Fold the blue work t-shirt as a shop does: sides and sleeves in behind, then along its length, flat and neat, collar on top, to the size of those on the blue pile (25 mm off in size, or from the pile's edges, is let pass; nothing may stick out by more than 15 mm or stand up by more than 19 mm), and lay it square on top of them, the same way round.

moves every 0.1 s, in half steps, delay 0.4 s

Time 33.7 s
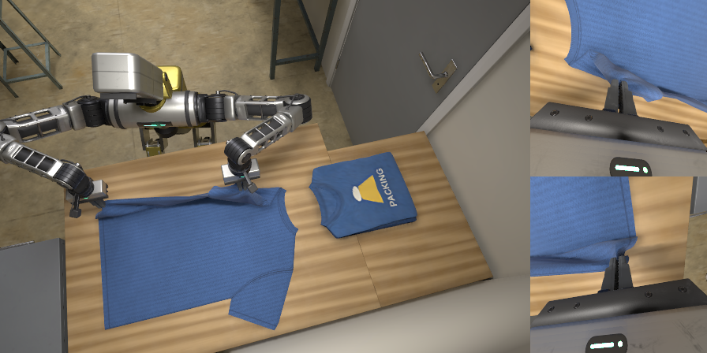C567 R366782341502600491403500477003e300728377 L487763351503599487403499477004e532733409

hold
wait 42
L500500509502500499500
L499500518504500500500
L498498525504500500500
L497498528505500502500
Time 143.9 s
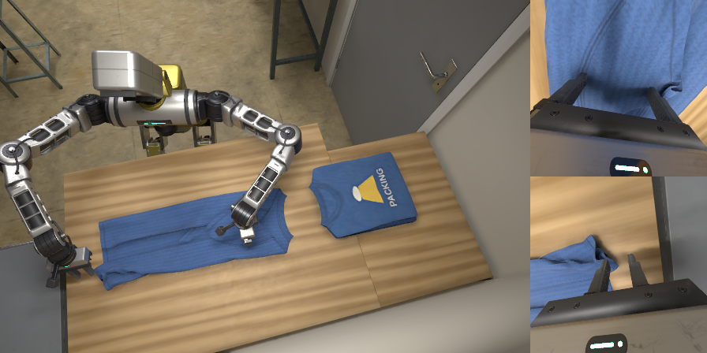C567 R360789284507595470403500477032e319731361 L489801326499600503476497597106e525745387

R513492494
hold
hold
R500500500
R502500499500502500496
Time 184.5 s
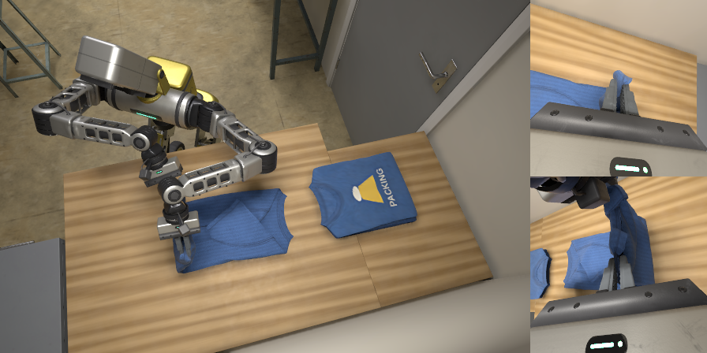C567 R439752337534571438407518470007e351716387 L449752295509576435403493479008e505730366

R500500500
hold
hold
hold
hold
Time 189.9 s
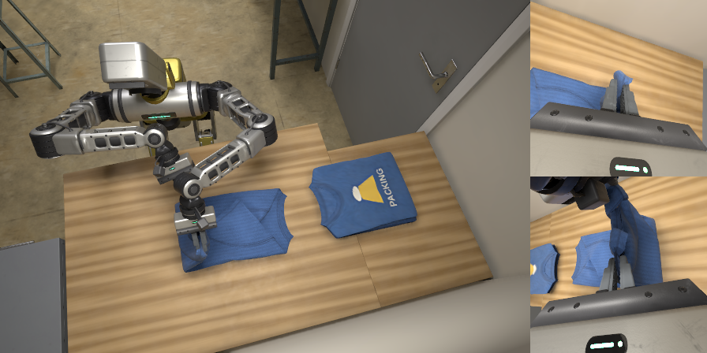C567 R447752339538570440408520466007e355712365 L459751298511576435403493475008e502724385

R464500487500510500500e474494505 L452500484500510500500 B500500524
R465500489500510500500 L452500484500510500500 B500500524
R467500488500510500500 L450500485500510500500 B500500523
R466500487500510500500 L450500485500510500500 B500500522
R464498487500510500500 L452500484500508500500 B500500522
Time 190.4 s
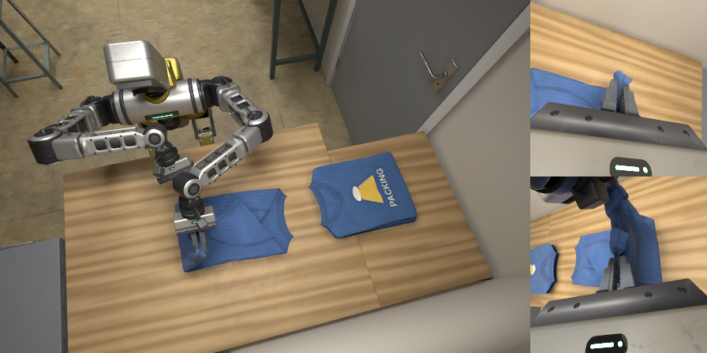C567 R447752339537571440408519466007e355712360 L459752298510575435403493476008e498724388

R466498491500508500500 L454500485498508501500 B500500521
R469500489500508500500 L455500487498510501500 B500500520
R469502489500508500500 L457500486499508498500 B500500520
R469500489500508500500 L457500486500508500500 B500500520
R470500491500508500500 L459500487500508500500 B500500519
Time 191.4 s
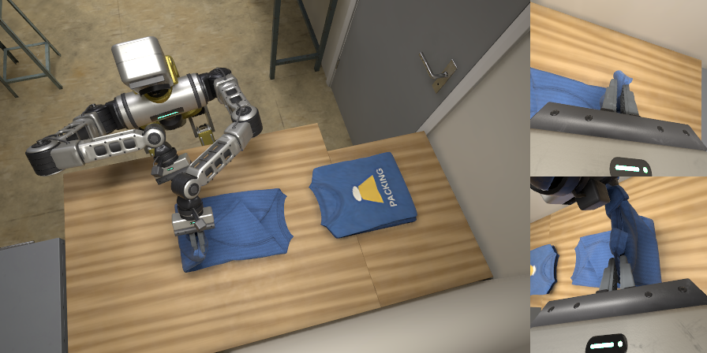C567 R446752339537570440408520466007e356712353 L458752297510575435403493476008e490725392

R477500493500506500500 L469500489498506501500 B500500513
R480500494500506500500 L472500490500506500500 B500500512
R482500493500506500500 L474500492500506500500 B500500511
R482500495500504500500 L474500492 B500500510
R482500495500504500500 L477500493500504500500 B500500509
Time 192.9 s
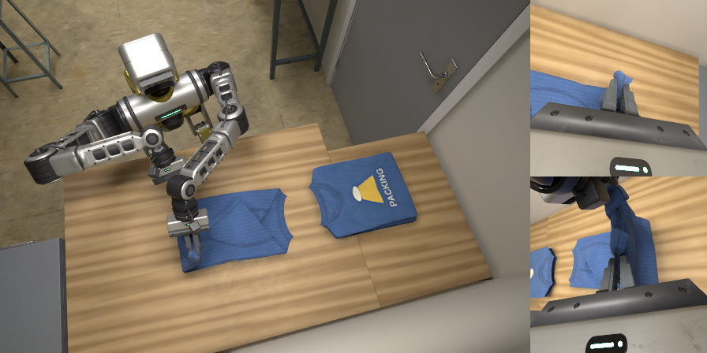C567 R443752338535571439407519469007e356713347 L454752296509576435403492478008e480728394

hold
hold
hold
hold
hold
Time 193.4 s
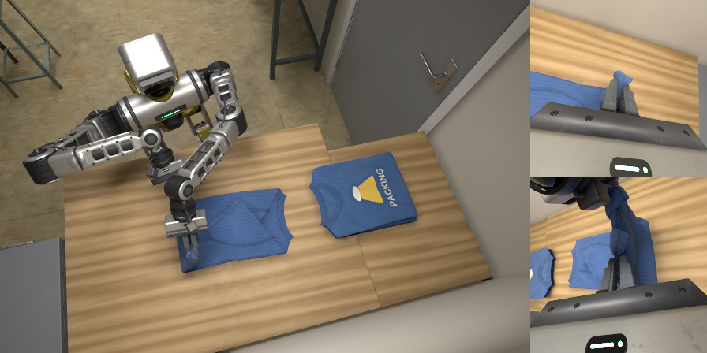C567 R442752337534571438407519470007e356713348 L452752296509575435402493479008e479728394

hold
R510506502 L510506502
R519512505 L519512505
R527514506501500502500 L527516506503500501500
R527514506 L529516507
R529516507501500502500 L530516509503500501500
R533520510 L532520508503500503500
R534522509503500501500 L534522507
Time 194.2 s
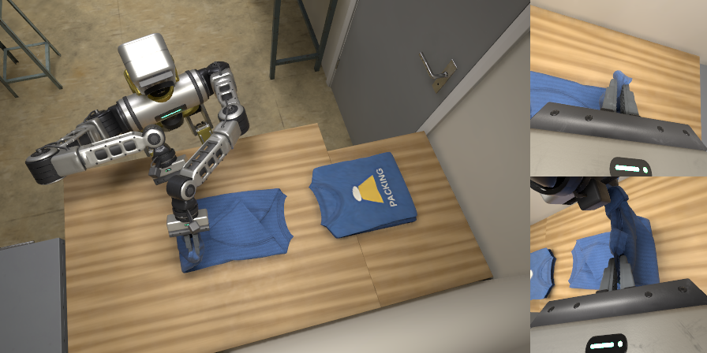C567 R445754338534571438406519470007e360713347 L455753296509575435402493479008e483728395

R536522508 L536522508503500501500
R538524507501500502500 L539524509504500500500
R539526509502500504500 L539526509
R539526509 L539528509503500501500
R540528511503500501500 L539528509503500503500
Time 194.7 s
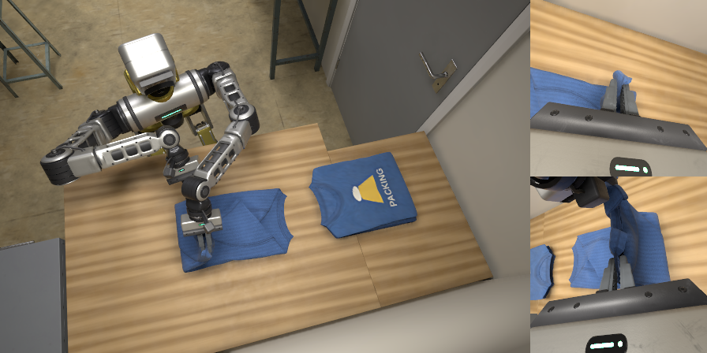C567 R453758340533572439406518470007e368713347 L463758298507577437403492479008e490730397

R540530511503500501500e545504509 L541530508505500502500
R541530508502500504500 L541532508
R539530509502500504500 L539532509503500501500
R539532509503500503500 L539532509504500500500
R538534507 L538532507504500500500
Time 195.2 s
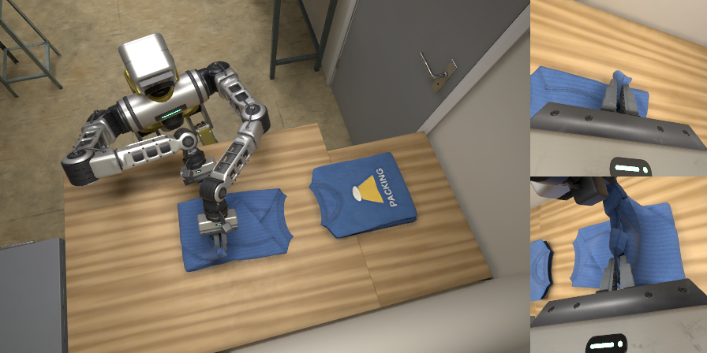C567 R464765343531574440406516471007e381715347 L473765301507579439403492479008e498734399

R538534507503500501500 L536534508504500500500
R536534508503500503500 L536534508
R536532508 L536532508503502501500
R534532509501500502500 L534532509505500502500
R534532507 L534532507
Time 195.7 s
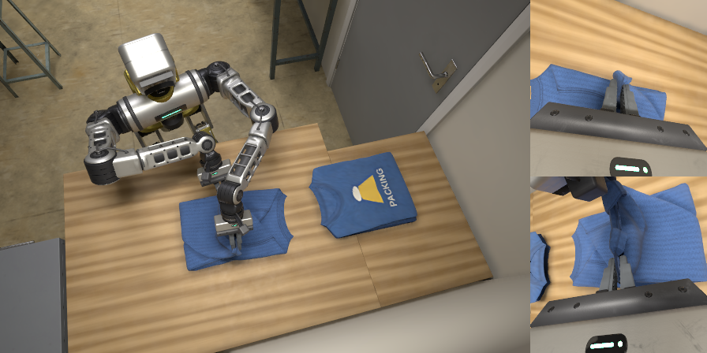C567 R475774345529576442405514472007e393718349 L484774303506581442403492479008e505738402

R532528508502500499500 L531530506503500501500
R532528508 L531528506
R529526507502500499500 L529526507502500499500
R529524507 L527526508
R527522506 L524522505503500501500
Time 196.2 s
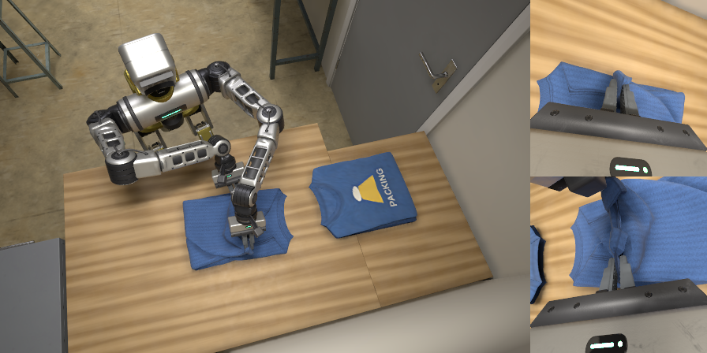C567 R485784347527578443405513472007e406725352 L495784305505584445403492478008e511744405

R524522505 L524520505503500501500
R522520506503500501500 L521520504
R519518505 L521518504502500499500
R518516505 L519516505
R515512504 L515514504
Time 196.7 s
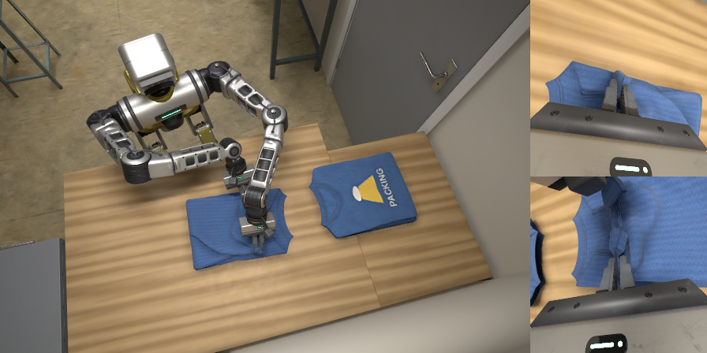C567 R492790349527578444405513472007e412729355 L502790307505584447403492478008e514747407

R510508502 L508510503
hold
hold
hold
R503502501 L504502498501500502500
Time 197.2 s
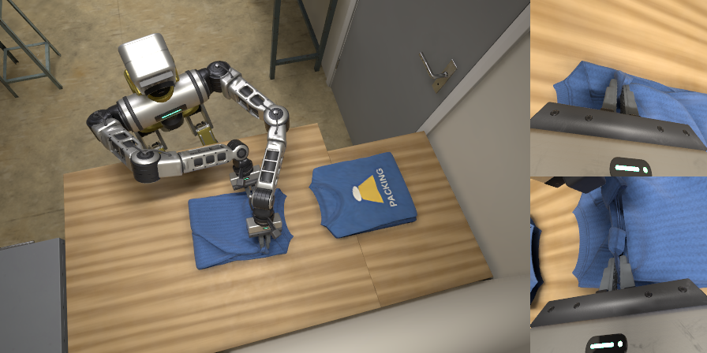C567 R498795350527579445405513473007e417734357 L507795308505585448403492478008e516750408

R505504502 L508504499
R506506504 L508506499
R506508504 L510506498
R505508502 L510506498
R505506502 L508506499
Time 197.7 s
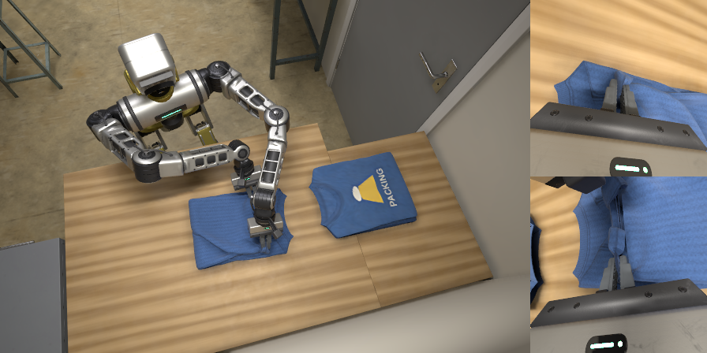C567 R498796350527579445405513473007e418734358 L508796308504585448403491479008e516750408

hold
hold
L502502499
hold
R500502500500498500512 L502502499500500500511
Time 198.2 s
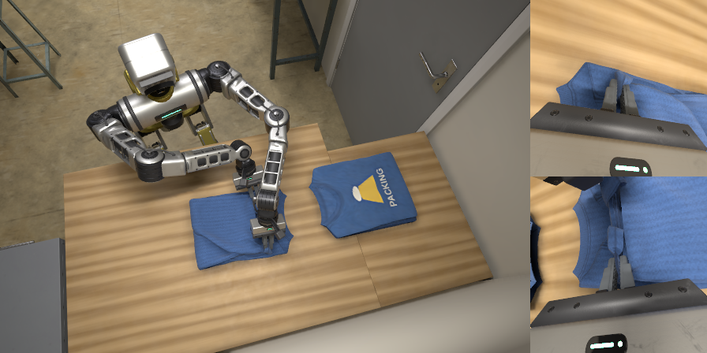C567 R500797351527579445405513473007e419735359 L509797308504585448403491478008e516751408

R505502502 L507502501
R512502503500500500524 L512502503502500499517
R514500503 L514502503
R514500503500500500509 L514500503500502500509
R512500501 L512500503
R510500502 L510500502
R507500501 L507502501
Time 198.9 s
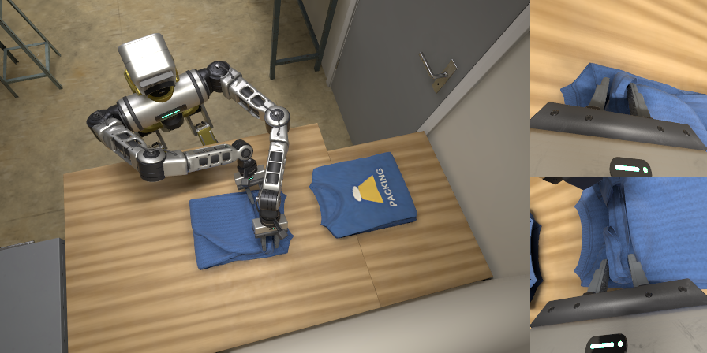C567 R501797352527579445405513472033e420736359 L512797308504586449403492478034e516751408

R504500500
L503500501
R500500500500500500503 L500500500499500498503
R503500501 L503498501
R507498501499500498500 L507496501
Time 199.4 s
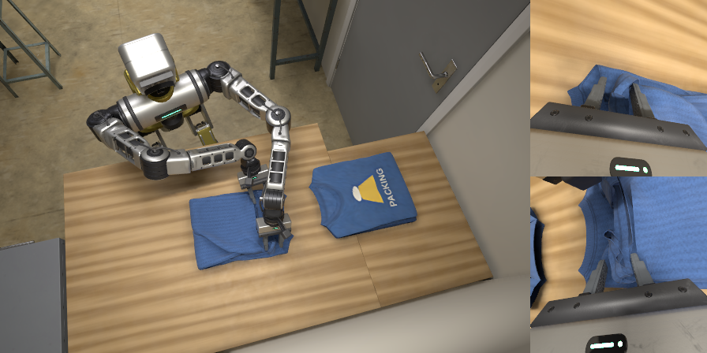C567 R504797352527579445405513472042e422737361 L514798309503586449403491479043e517752409

R512494503 L512494501
R515490504499500498500 L514492503500498500500
R517488504499500498500 L515488504501498497500
R517486504 L515486504
R512484503499498498500 L514484503
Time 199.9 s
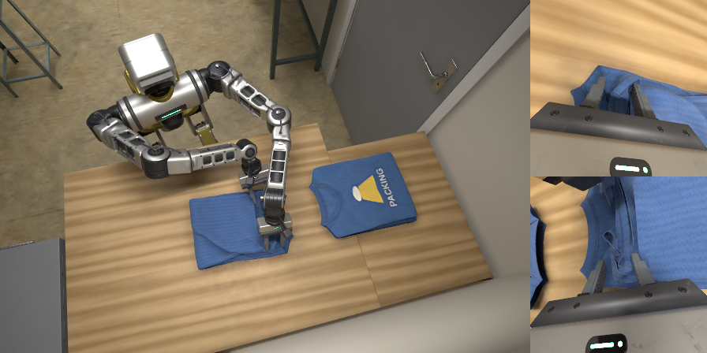C567 R505797352527579445405513472046e423737362 L515797309504585448403492479046e517752410

R510482502 L512482503
R507478501499500498500 L508478503501500497500
R505476502501500497500 L507476501
R503472501 L504472500
R502470499499500498500 L504470500499500498500
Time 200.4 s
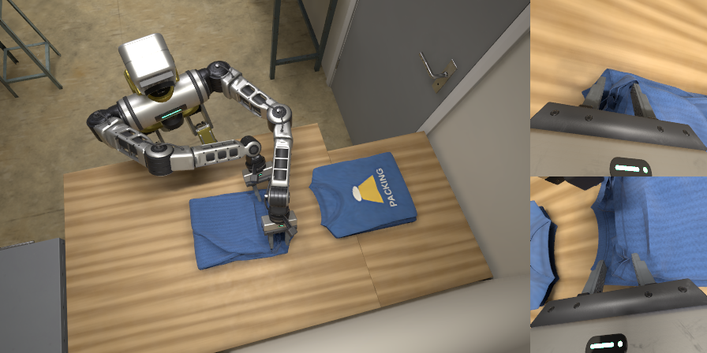C567 R509793353529578444405514471045e425737365 L519793310505586449403493478046e518750410

R502476499499500498500 L503476501
hold
R500498500
hold
R500500500500500500490 L500500500500500500490
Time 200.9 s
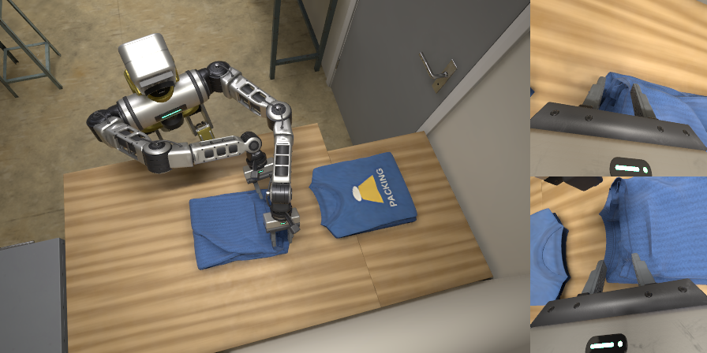C567 R510786354530577444406516471045e424735366 L521786311507586449402495478046e517747410

R493500499 L493500499502498499500
R484502498501500502480 L483500496502498499488
R475502498502500504500 L473500494504500498500
R471502498504502505488 L471502493504500498488
R467504495505502507500 L468504492504498498500
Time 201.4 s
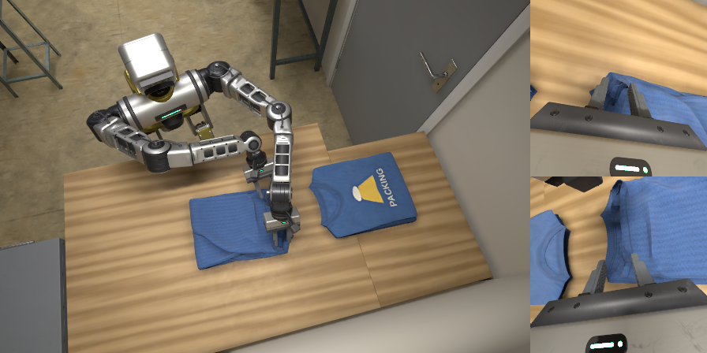C567 R510785353530577444406516471035e424734365 L520786311508586449403495478036e517746410

R465508496503502507496 L466508493505498498496
R468510497503502507500 L469510494505498498500
R472510497505502507500 L473510494505498498500
R480514500505500507500 L478512494505500498500
R484516498505500507494 L481514495505500498495
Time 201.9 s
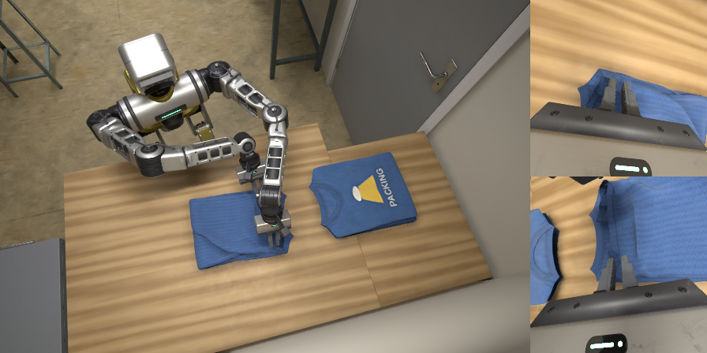C567 R502786353527580446405513472006e420732361 L513786309509587452403497477005e514745407

R487518499505502507500 L486518497505500498500
R489520500505502507500 L488520497505500498500
R491522500502502505500 L490522498506500499500
R493522499502502505500 L493522499504498500500
R496522500504500505500 L496522500504498498500
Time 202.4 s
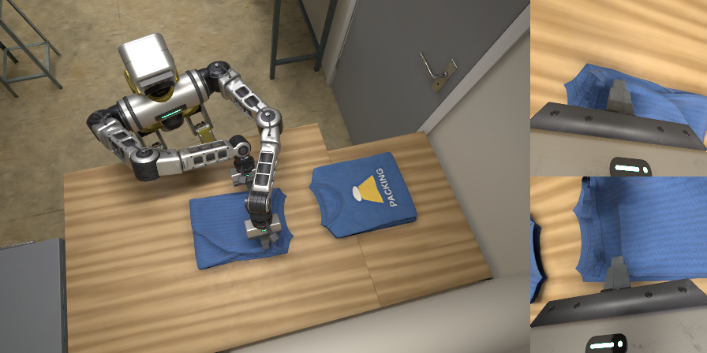C567 R496790352521584450404508474000e417732358 L506790307512590457403501476000e508746402

R498518501503500503500 L497520499
R498512501 L500512500502500499500
L500504500
hold
hold
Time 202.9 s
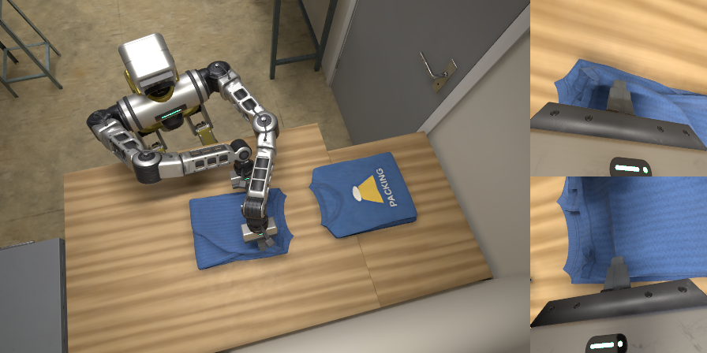C567 R494796352516586452403505475000e418735357 L505796307513591461403503475000e506748400

hold
R500502500 L500502500
R500504500 L500504500
R500508500 L500506500
R500508500 L500506500
R502508499
R502508499 L501504502
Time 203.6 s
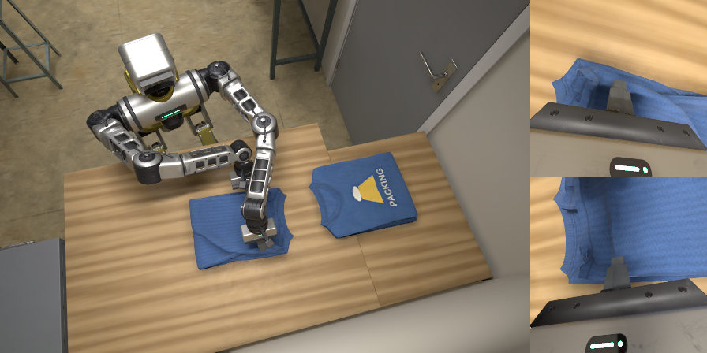C567 R494797352516586452403504475000e418736357 L505797307513591461403504475000e506748400

R500508500 L501504502
R500508500 L500504500
R499508498 L500504500
R499508498 L500504500
R502508499501500502510 L502504499500500500510
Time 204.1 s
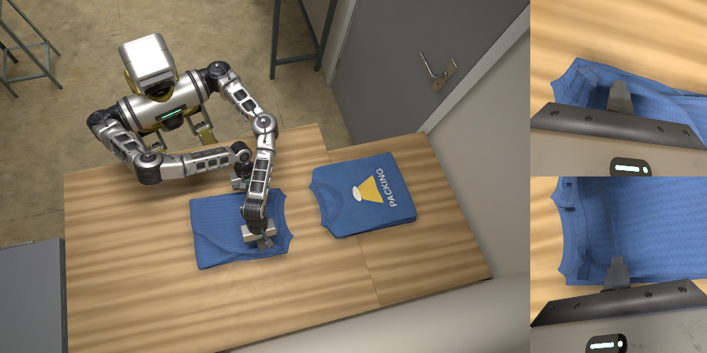C567 R494799352516586452403504475000e418737357 L505798307513591461403504475000e506749400

R504508500501500502508 L504502500500500500508
R505508502501500502503 L507502501500500500509
R505504502 L507498501
R508502503502500499510 L507498501501500502507
R507504501 L507498501
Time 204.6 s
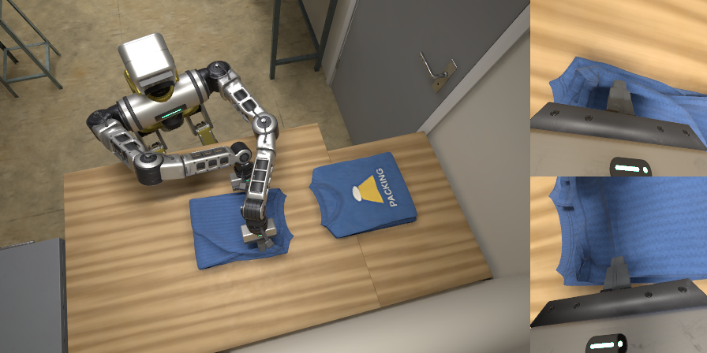C567 R494799352516586452403504475009e418737357 L505799307513591461403504475003e506749400

R507506501500500500506 L507502501500500500505
R508506503 L507504501
R508508503501500502506 L507504501500500500507
R508508503 L507504501
R505508502502498499507 L507504501500500500506
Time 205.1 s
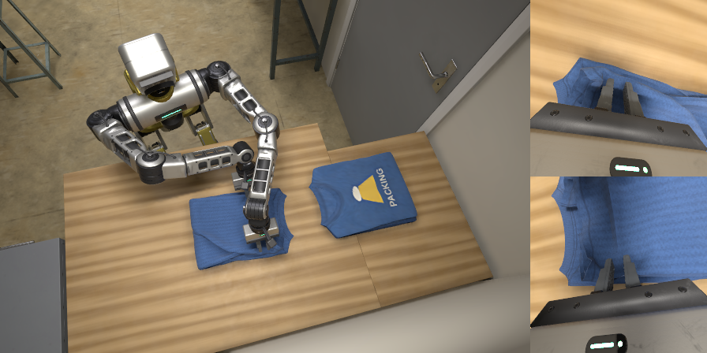C567 R496799352516586452403504475018e419738358 L506798308513591461403503475019e507749401

R508508503 L507504501
R507508501502500499506 L507506501500500500506
R508510503 L509506500
R507508501501500502506 L507504501502500499506
R510508502 L510504502
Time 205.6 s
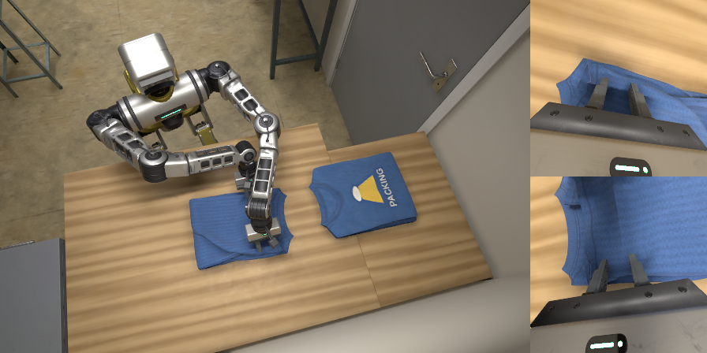C567 R498799353516586452403504475036e421738360 L508799308513591461403503475037e508750401

R507508501502500499507 L508506503500500500506
R508508503 L510506502
R507508501502500499506 L507506501500500500506
R508508503 L509506500
R508508503500500500506 L507506501502500499506
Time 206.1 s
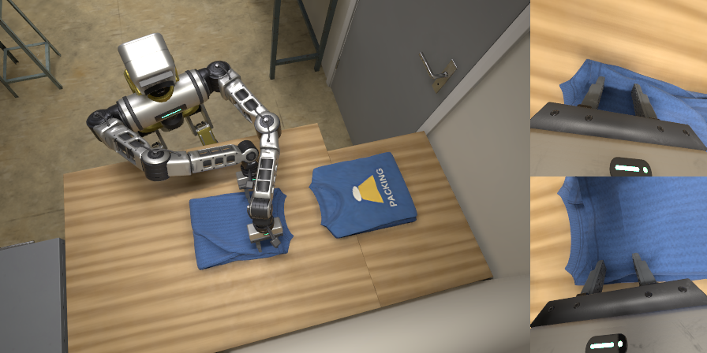C567 R500799353515586452403503475048e423739361 L510799308513591462403503475049e508750401

R510508502 L510508502
R507508501502500499506 L508508503502500499506
R508508503 L510508502
R508508503502498499506 L507506501502500499506
R510508502 L510506502
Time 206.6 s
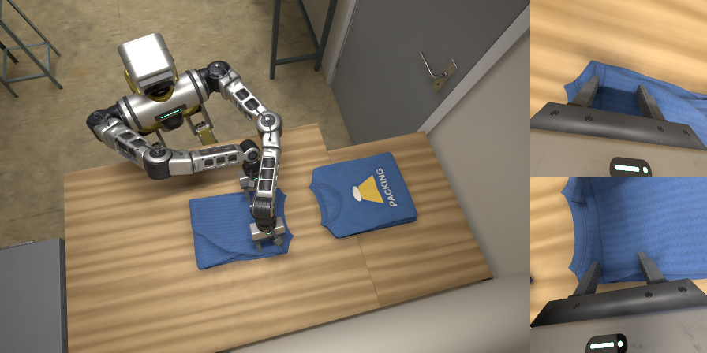C567 R501799354516586452403504475066e424740363 L512800309513591461403503475066e509750402

R507510501502500499506 L507508501502500499506
R509508500 L507508501
R507508501 L503506501
L499506498501502497497
hold
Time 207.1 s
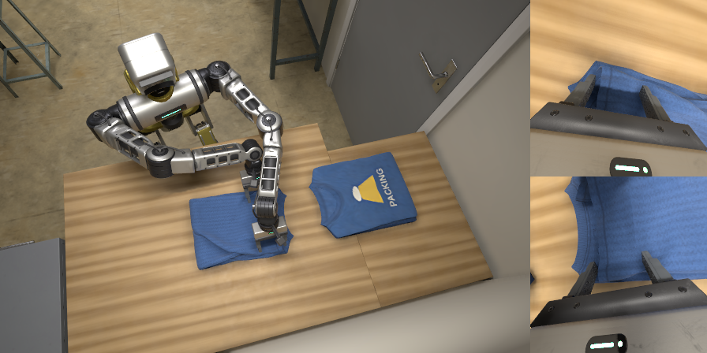C567 R503799354516586452403504475083e426741364 L514800310513591461403503475085e510751403

L495508498
hold
hold
hold
L495506498501502497503
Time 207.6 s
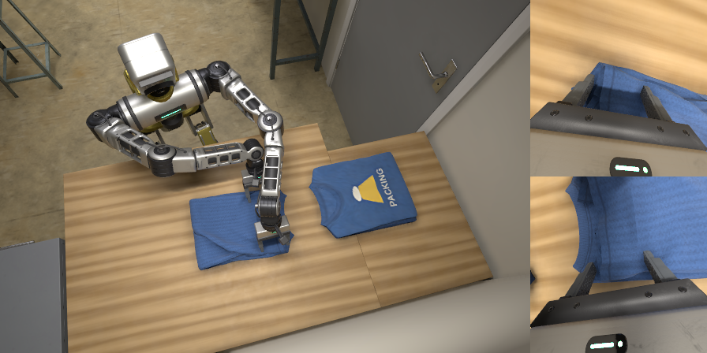C567 R504799355515586451403503474084e426741365 L515800310512591461403502475082e511751403

hold
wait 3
R502504499504500494500 L495502498503502501500
R502498499506500489500 L495498498502504504500
R503492501505498487500 L499494498500502504500
R500490500505496487500 L502488499498502505500
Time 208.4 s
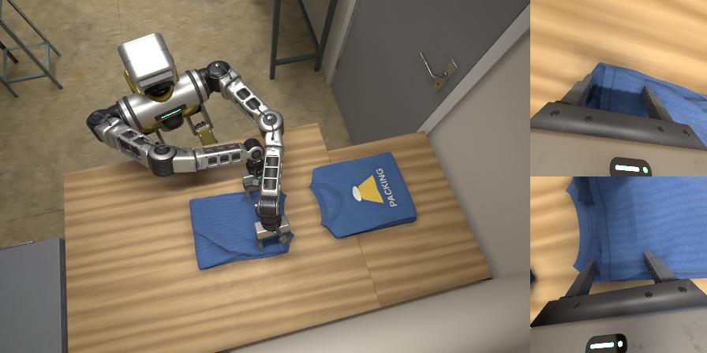C567 R504799355515586451403503474084e426741365 L516800310513591461403503475085e511751404

R498486501505498487500 L503482501499502507500
R497482499505498487500 L504480500499502507500
R496480500503498488500 L504480500499502507500
R493480499502498490500 L504480500499502507497
R489478496502498495500 L505478502498502505500
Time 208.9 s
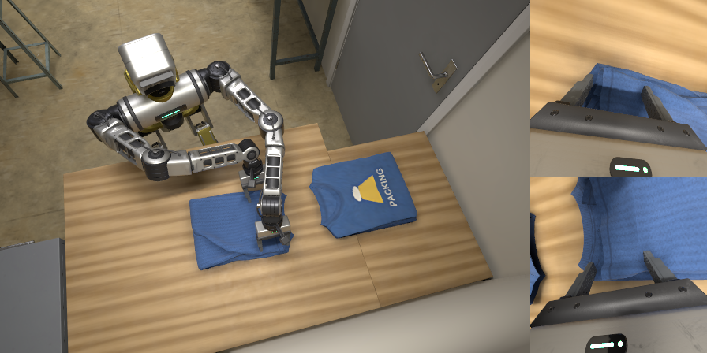C567 R504797355525586455405514473084e422738360 L515797310507592460403498477085e511750404

R484476494504498498491 L508476503498502505497
R469476489 L514474507498502505500
R454478485503500501490 L518474512496500506494
R444478481505500502500 L520474515495500504500
R438478479505500502493 L516474517495502502495
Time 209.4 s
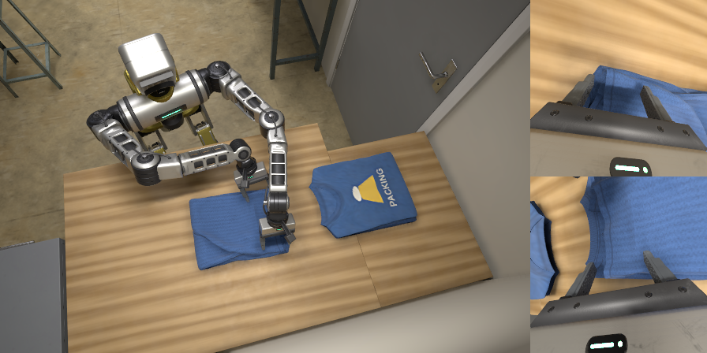C567 R501790354532585458406521472075e416735355 L517791310501591459403492479079e511749404

R439482476505500502500 L512476517
R443484475505500502494 L508480518498500501495
R447486473506500504500 L502484519498500501500
R449490472505500507495 L500486520497500499495
R452492471505500507500 L501486522497500499500
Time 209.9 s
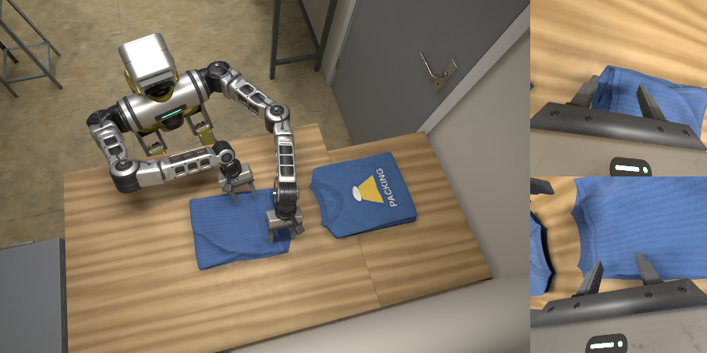C567 R488785349531587461406521473058e405731348 L521785314498589455403488481068e516747409

R455492467505500507496 L499488522498500501495
R460494467505502507500 L497492523498500501500
R463496470503502507497 L494494522498500501497
R466498473502500505500 L495494519
R473498477502500505500 L496494517499500498500
